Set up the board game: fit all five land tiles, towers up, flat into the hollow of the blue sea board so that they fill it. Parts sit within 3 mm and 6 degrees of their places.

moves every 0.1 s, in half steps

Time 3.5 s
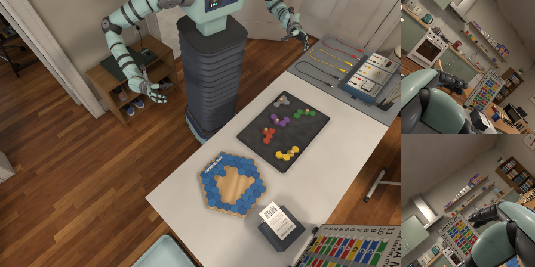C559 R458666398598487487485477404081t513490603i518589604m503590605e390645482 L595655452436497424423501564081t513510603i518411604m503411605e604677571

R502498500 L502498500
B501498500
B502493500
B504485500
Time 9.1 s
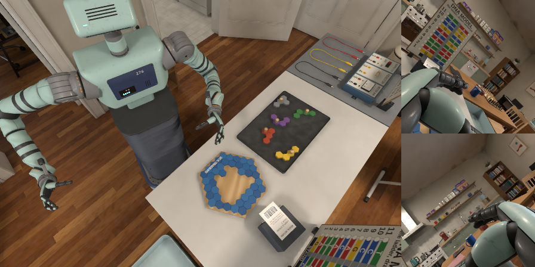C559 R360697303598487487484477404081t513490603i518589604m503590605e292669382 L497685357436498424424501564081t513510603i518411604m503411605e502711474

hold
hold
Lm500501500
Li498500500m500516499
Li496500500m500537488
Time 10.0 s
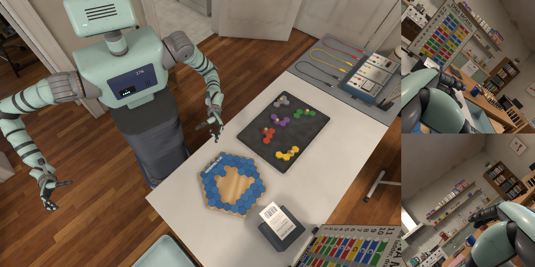C559 R360697303598487487484477404081t513490603i518589604m503590605e292669382 L497686357436498424424501564061t513510603i513411604m505463568e502711475

Lm500502494
Lm500500496
L506500499500498498500m500500497
L530510493506494493500e506500491
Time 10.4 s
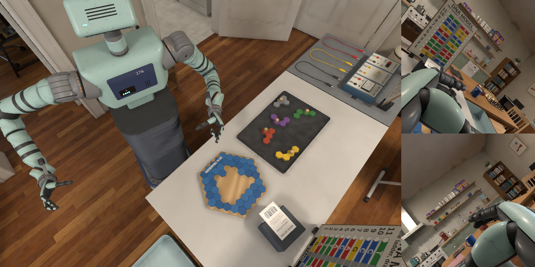C559 R359697303598487487484477404081t513490603i518589604m503590605e292669382 L498686356436499423423501563061t513511603i513411604m505463563e502711475

L570524481514490483500e517500481
L612542476525484473500e525498471
L648566480536482467500e534494467
L675586499551486464500e542486467
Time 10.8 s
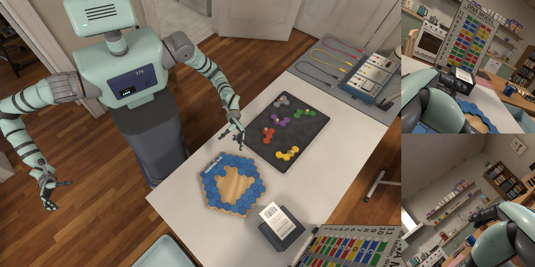C559 R360697303598487487484477404081t513490603i518589604m503590605e292669382 L526700352448530420417504556061t513511603i513411604m505464562e509709469

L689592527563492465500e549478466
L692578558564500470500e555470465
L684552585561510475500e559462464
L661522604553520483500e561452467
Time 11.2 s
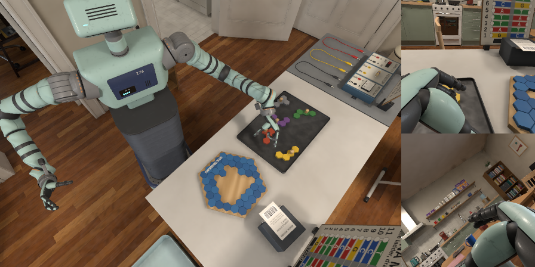C559 R360697303598487487484477404081t513490603i518589604m503590605e292669382 L567716367455571446420495560061t513511603i513411604m505464562e521703462

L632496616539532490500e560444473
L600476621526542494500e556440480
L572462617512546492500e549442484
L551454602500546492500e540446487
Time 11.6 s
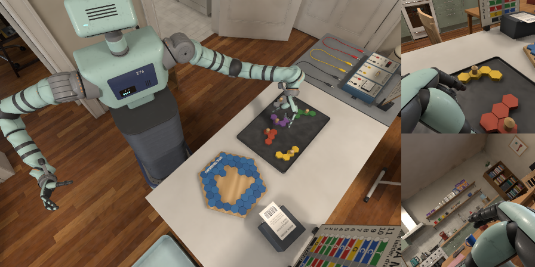C559 R360697303598487487484477404081t513490603i518589604m503590605e292669382 L585712391446579470439488578061t513511603i513411604m505464562e533691457

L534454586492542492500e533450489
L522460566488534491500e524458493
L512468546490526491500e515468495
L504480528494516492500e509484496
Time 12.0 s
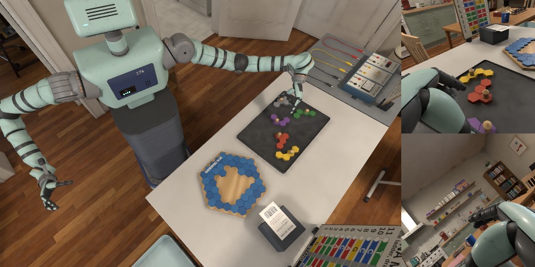C559 R360697303598487487484477404081t513490603i518589604m503590605e292669382 L591704407445580478462499592061t513511603i513411604m505464562e538682455

L499490512e504496499
L499496504
hold
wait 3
L497496503
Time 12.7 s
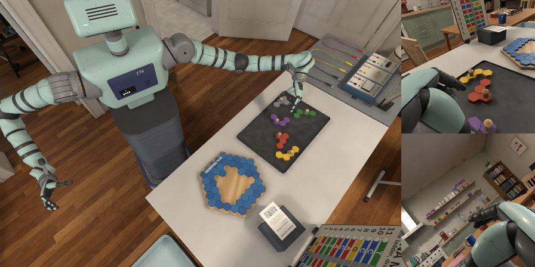C559 R360697303598487487484477404081t513490603i518589604m503590605e292669382 L591704407446581478463500593061t513511603i513411604m505464562e539681455

L497494503
hold
L498494502
hold
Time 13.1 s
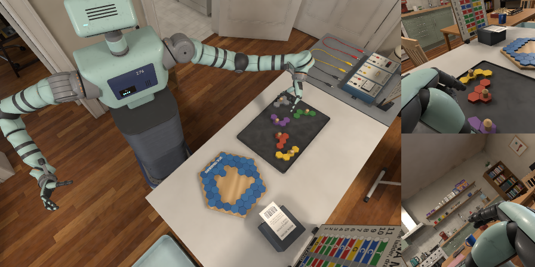C559 R360697303598487487484477404081t513490603i518589604m503590605e292669382 L591703408446581478463500593061t513511603i513411604m505464562e539681456

hold
L498504502t500496501i500504501
L498510502500502500500t500490501i500509501
L498512500t500489501i500512501
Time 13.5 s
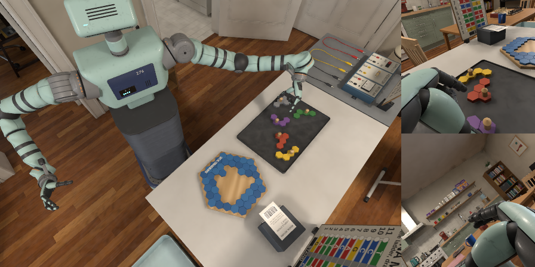C559 R360697303598487487484477404081t513490603i518589604m503590605e292669382 L590705408445581479464500593054t513506604i513416605m505464562e538682456

L496512499t500487500i500513500
L496512501t500488500i500513500
L498512502t500488500i500513500
L498512502t500487500i500512500
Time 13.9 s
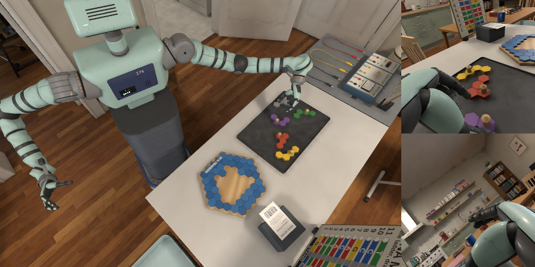C559 R360697303598487487484477404081t513490603i518589604m503590605e292669382 L590708407445581479464500593031t513491605i513432605m505464562e538683455

L496512501t500489500i500505500
L496512501i500505500
L498512502t500499499i500505499
L498512502t501488497i502518496m500500498
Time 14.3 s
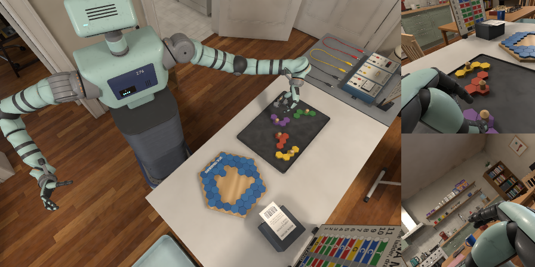C559 R360697303598487487484477404081t513490603i518589604m503590605e292669382 L590712407445581479464500593017t513481604i513440605m505464562e537685455

L496510499t500499500i500501500m500499500
L498510500t501488498i501509498m500500499
L498510502t499504501i498492502m500500501
Li499494501
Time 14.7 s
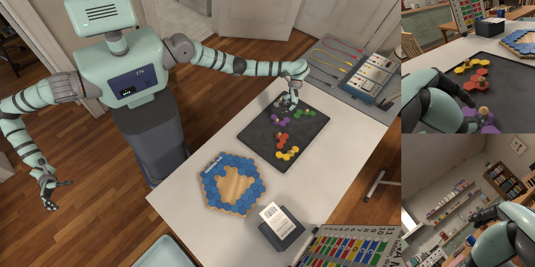C559 R360697303598487487484477404081t513490603i518589604m503590605e292669382 L589715407445581479464500593005t514473603i514449604m505463561e537686454

hold
hold
hold
L497506493
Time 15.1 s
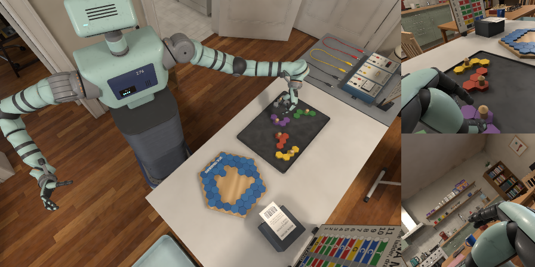C559 R360697303598487487484477404081t513490603i518589604m503590605e292669382 L589715407445581479464500593014t513479604i513441605m505463562e536686454

L497518485500502502500
L497528479
L496532474500502500500
L492530480500502498500
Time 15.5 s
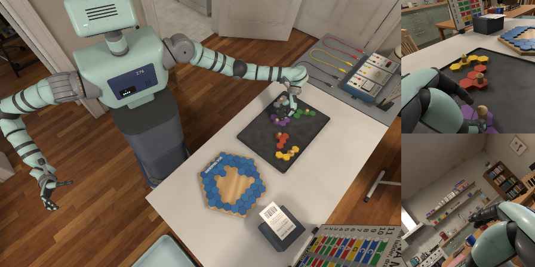C559 R360697303598487487484477404081t513490603i518589604m503590605e292669382 L589722402444580479465500594015t513480604i513441605m505463562e537687449

L489524487
L487518495
L488512497
hold
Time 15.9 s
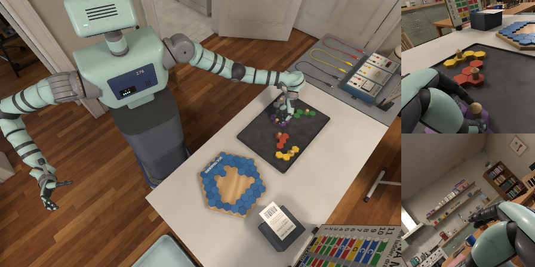C559 R360697303598487487484477404081t513490603i518589604m503590605e292669382 L586726400445581480466500594015t513480604i513441605m505463562e535690449

L498500502
Lt500498500i500502500
Lt500496500i500504500
Lt500496500
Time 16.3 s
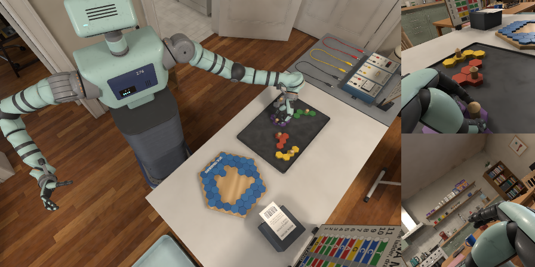C559 R360697303598487487484477404081t513490603i518589604m503590605e292669382 L586727400445581480466500594012t513478604i513443605m505463562e535690449

Lt500496500i500504500
Lt500497500i500504500
Lt500497500i500504500
Lt500497500i500504500
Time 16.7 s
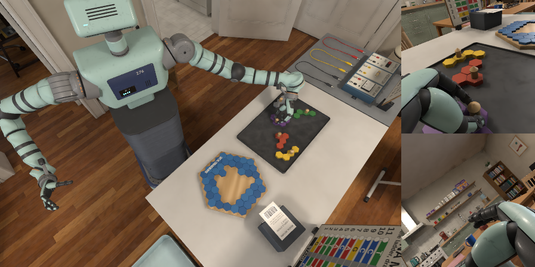C559 R360697303598487487484477404081t513490603i518589604m503590605e292669382 L586727400445581480466500594006t513474604i513447605m505463562e535690449

Lt500496500i500505500
Lt500501500i500501500
Lt500496499i501504499m500500499
Lt500494498i501506497m500500497
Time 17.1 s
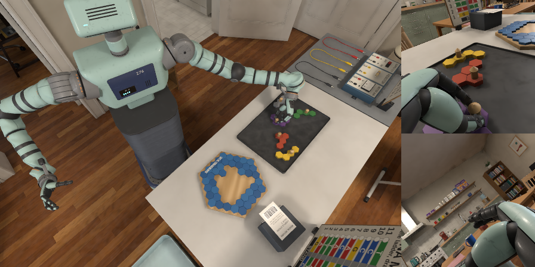C559 R360697303598487487484477404081t513490603i518589604m503590605e292669382 L586727400445581480466500594005t513474604i513449606m505463562e535690449

L498492500t501493498i501506498
L498484500t501493498i501506498m500500497
L500476502m500500497
L499470504i501507498
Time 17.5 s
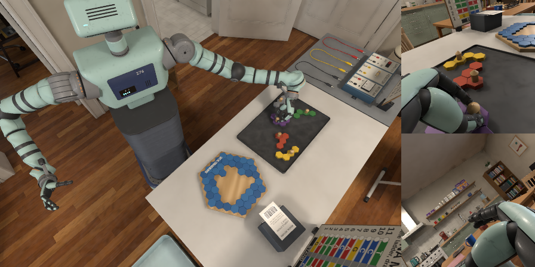C559 R360697303598487487484477404081t513490603i518589604m503590605e292669382 L586725400445581480465500594003t513472604i513450605m505463559e535690449

L498466502m500500497
L498466500
L500472500
L500480502m500499498
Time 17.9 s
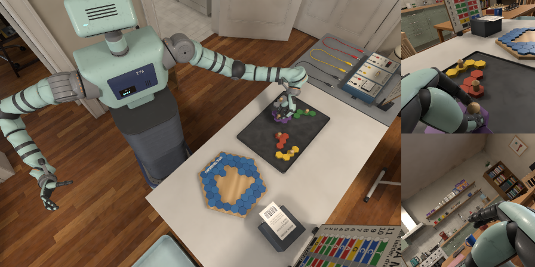C559 R360697303598487487484477404081t513490603i518589604m503590605e292669382 L586718400445581480466500594003t513472604i513450605m505463556e535689451

hold
L498494502
hold
hold
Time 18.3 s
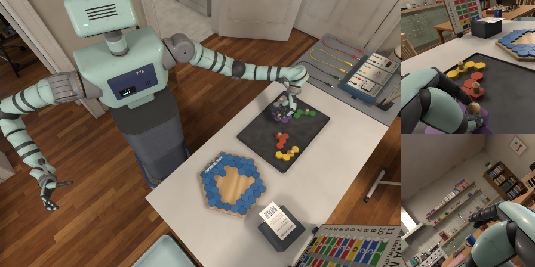C559 R360697303598487487484477404081t513490603i518589604m503590605e292669382 L586717400445581480466500594004t513472604i513450605m505462554e535688451

L500478502
L500458502
L498438502
L496422499e510480509
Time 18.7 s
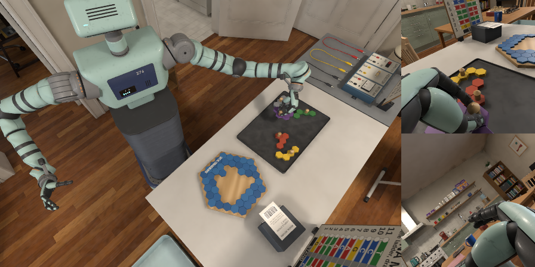C559 R360697303598487487484477404081t513490603i518589604m503590605e292669382 L586711400445581480466500594004t513472604i513450605m505462554e537686453

L489418487500496500500
L476424470500488500500
L459446446498480500500
L447470426498474500500
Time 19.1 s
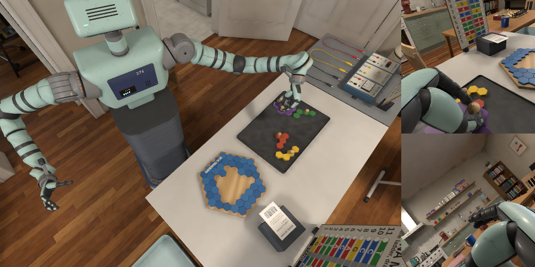C559 R360697303598487487484477404081t513490603i518589604m503590605e292669382 L581694392447581476457500590004t513472604i513450605m505462554e536686456

L442486419500472500500e474544486
L441492417500472498500e473544475
L439496416498472498500e475538474
L441496417498470500500e478532470
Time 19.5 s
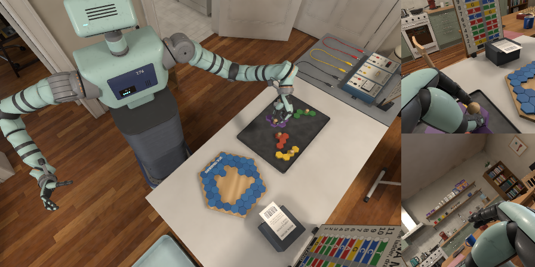C559 R360697303598487487484477404081t513490603i518589604m503590605e292669382 L569692373455582466439500579004t513472604i513450605m505462554e531694452

L441496417500470498500e482526463
L441496419500472498500e485522456
L441496419498472498500e485520447
L441498417500472498500e483516439
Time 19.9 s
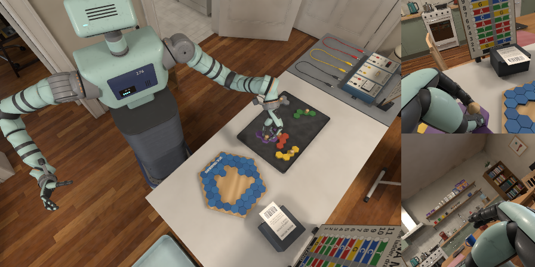C559 R360697303598487487484477404081t513490603i518589604m503590605e292669382 L557692354465583457422500563004t513472604i513450605m505462554e528699442

L441496417500470500500e481510430
L441496417500470500500e477508423
L441496419500472498500e470506415
L439496418500472498500
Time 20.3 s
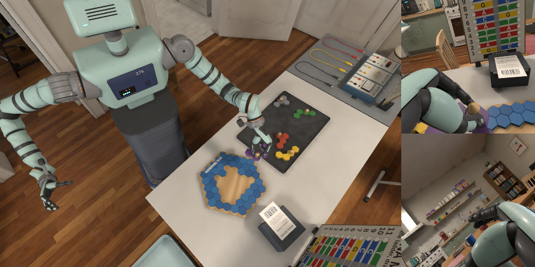C559 R360697303598487487484477404081t513490603i518589604m503590605e292669382 L546692336474584452412500547004t513472604i513450605m505462554e523701425

L441498417502470498500
L441498417502470498500
L441496417500472498500
L442500419500472498500
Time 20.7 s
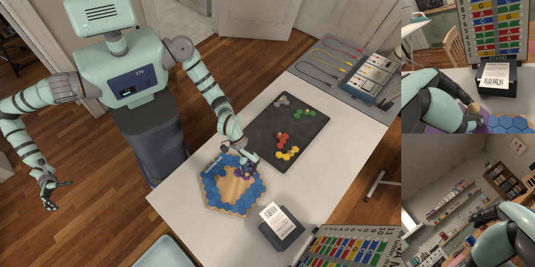C559 R360697303598487487484478404081t513490603i518589604m503590605e292669382 L531692314488585449403500523004t513472604i513450605m505462554e512699403

L450522431502476500500e455482436
L461548448502480500500e468490462
L480566471500488500500e481504492
L492576488500496500500e493512511
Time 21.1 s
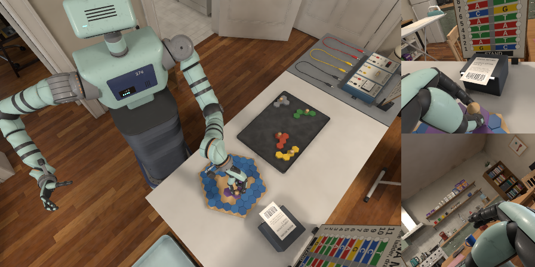C559 R359697303598487487484478404081t513490603i518589604m503590605e292669382 L523702302496586448400501508004t513472604i513450605m505462554e504697394

L500572500500498500500e500514516
L502558502
L502542502
L501526504
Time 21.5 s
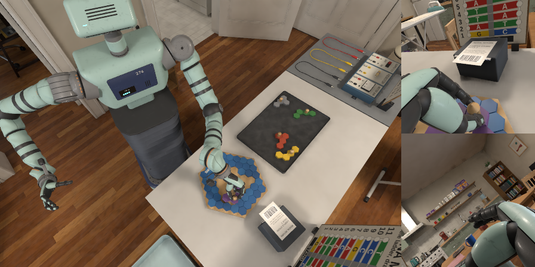C559 R360697303598487487484477404081t513490603i518589604m503590605e292669382 L522714301497586449400501507004t513472604i513450605m505462554e504700397

L501510504
L502502502
hold
hold
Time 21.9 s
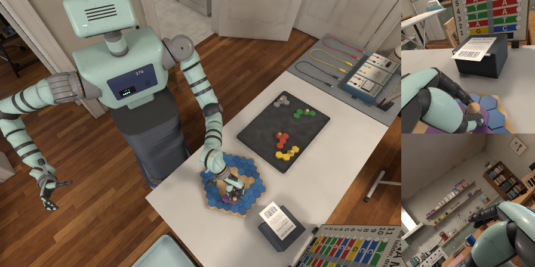C559 R360697303598487487484477404081t513490603i518589604m503590605e292669382 L523717301497586449400501507004t513472604i513450605m505462554e504700398

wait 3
L503496505
hold
L502498502
hold
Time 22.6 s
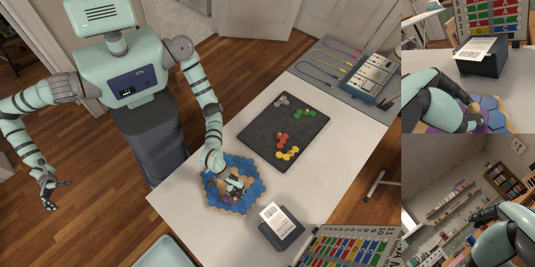C559 R360697303598487487484477404081t513490603i518589604m503590605e292669382 L523717301497586449400501507004t513472604i513450605m505462554e504700398

hold
L497504503500502500500
L495512505502502500500
L492516506502504500500
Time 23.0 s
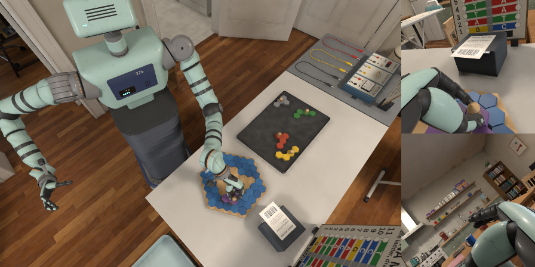C559 R360697303598487487484477404081t513490603i518589604m503590605e292669382 L522719301496586449400500508004t513472604i513450605m505462554e504701398

L492514506502504500500
L497510503
L500508502
L502506502
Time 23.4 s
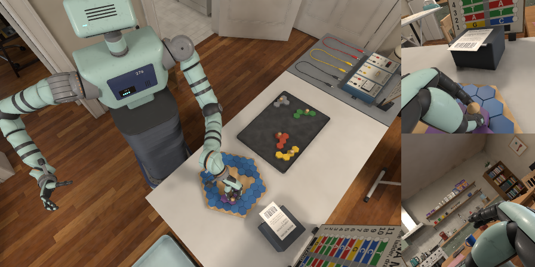C559 R360697303598487487484477404081t513490603i518589604m503590605e292669382 L521722302495587450401500510004t513472604i513450605m505462554e504701399

L502506502
L502506502
L500506502
L500506502
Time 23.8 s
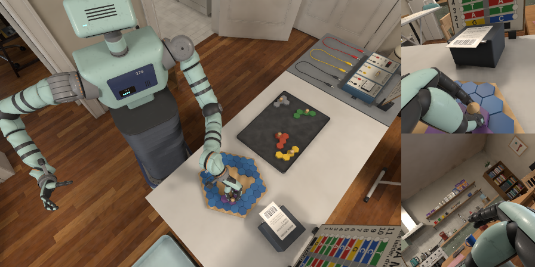C559 R360697303598487487484477404081t513490603i518589604m503590605e292669382 L521724302495587450401500510004t513472604i513450605m505462554e504702399

L500504502
L502500502
hold
hold
Lt501495499i500504499
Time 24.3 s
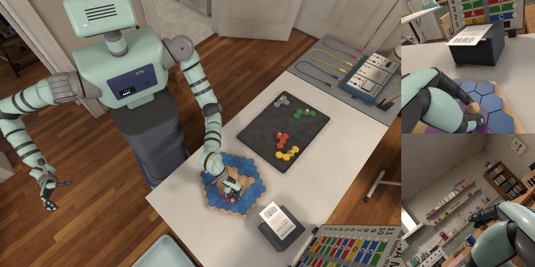C559 R360697303598487487484477404081t513490603i518589604m503590605e292669382 L521725302495587450401500510004t513472604i513450605m505462554e504702400

Lt500498500i500501500
Lt500501500i500499500
Lt500501500i500499500
Lt500502500i500498500
L500498502t500502500i500498500
Lt500502500i500498500
Li500498500m500500502
Li500498500
Lt500501500m500502504
Lm500501503
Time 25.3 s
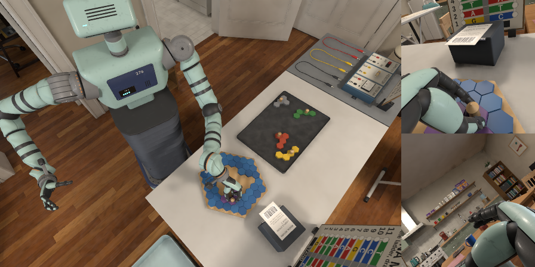C559 R360697303598487487484477404081t513490603i518589604m503590605e292669382 L521725301495587450401500510010t513476604i513445605m505462556e504702399

Lm500500502
Lm500500502
hold
Lm500500502
L502494502t500503500i499497500m500500502
L502480502t500504500
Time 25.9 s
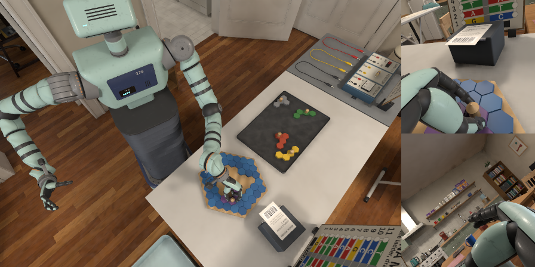C559 R360697303598487487484477404081t513490603i518589604m503590605e292669382 L521725301495587450401500510011t513477604i513444605m506463560e504702399

L503462505t500503500m500500502e505492495
L508448518500494500500e506496499
L518442537500488500500i500499500
L533456563502478500500
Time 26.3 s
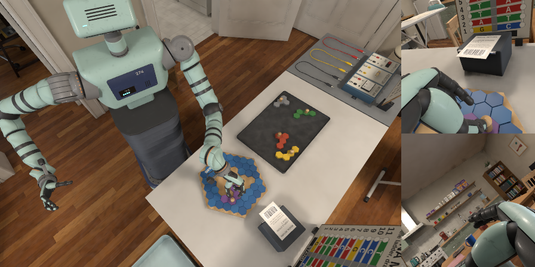C559 R360697303598487487484478404081t513490603i518589604m503590605e292669382 L523715305497587450400500506015t512480604i512442605m506463562e504702400

L544474584502470500500
L549486591502468500500
L551492594502468500500e489528539
L551498594502466498500e491526539
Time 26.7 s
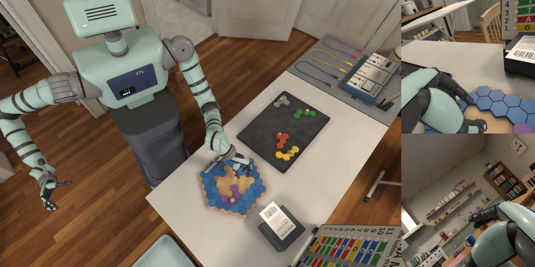C559 R360697303598487487484477404081t513490603i518589604m503590605e292669382 L533711325508587451401499483015t512480604i513441605m506463562e501709408

L551500594502466498500e486524534
L551500594502466500500e485522531
L551498594504466501500e485518529
L551498594504466501500e488516526
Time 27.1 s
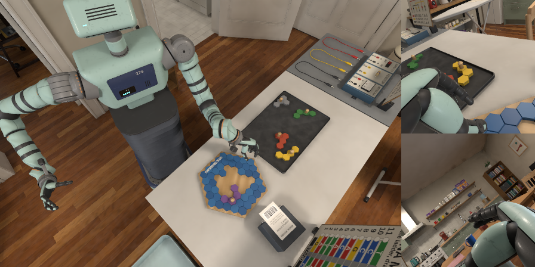C559 R360697303598487487484477404081t513490603i518589604m503590605e292669382 L545711345519587455409499459015t512480604i513441605m506463562e499714416

L551500594502466500500e490514526
L551500594502466498500e492512525
L551500594504466499500e495508521
L551500594504466501500e499508520
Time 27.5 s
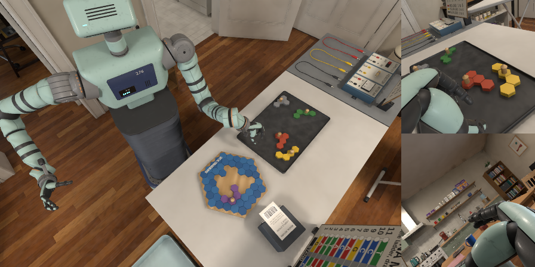C559 R360697303598487487484477404081t513490603i518589604m503590605e292669382 L556711366529588463422500438015t512480604i513441605m506463562e497716422

L551500594502466500500e504506519
L551498594502466500500e506504518
L551498594502466500500e509500516
L551500594502466500500e513498515
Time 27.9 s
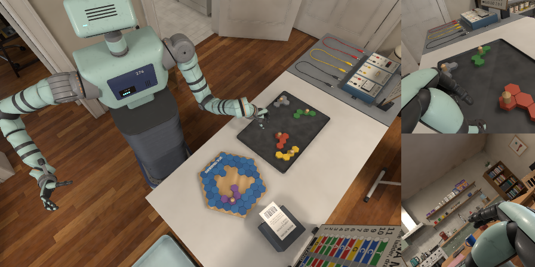C559 R360697303598487487484477404081t513490603i518589604m503590605e292669382 L567711386537589472440499420015t512480604i513441605m506463562e498717426

L552500594502466500500e512498509
L552498594502466500500e512496501
L551498592502466500500e513492495
L551500592502466500500
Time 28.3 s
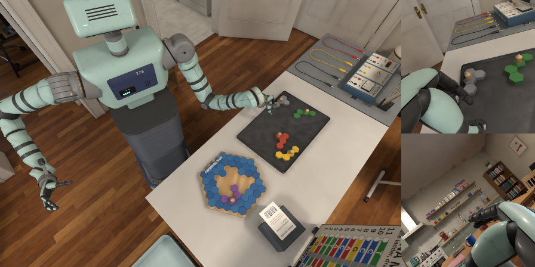C559 R360697303598487487484477404081t513490603i518589604m503590605e292669382 L578711407541589482462499408015t512480604i513441605m506463562e501716426

L551498592502466500500
L548498589502468500500
L543500582502472500500
L538508568500476500500e530488523
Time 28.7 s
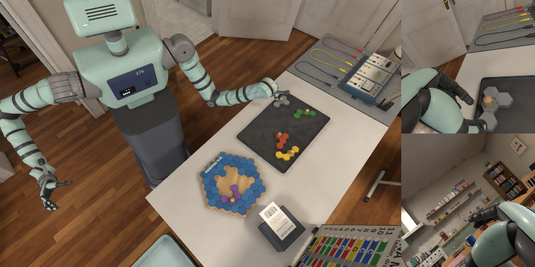C559 R360697303598487487484477404081t513490603i518589604m503590605e292669382 L587711424543590492482500402015t512480604i513441605m506463562e508713429

L529516554500480500500e521492525
L517522533500488500500
L507524514
L501514506
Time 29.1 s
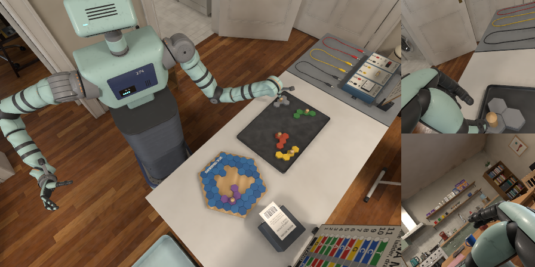C559 R360697303598487487484477404081t513490603i518589604m503590605e292669382 L592716434543590497494499400015t512480604i513441605m506463562e510713433

L499502504
hold
hold
L506510499
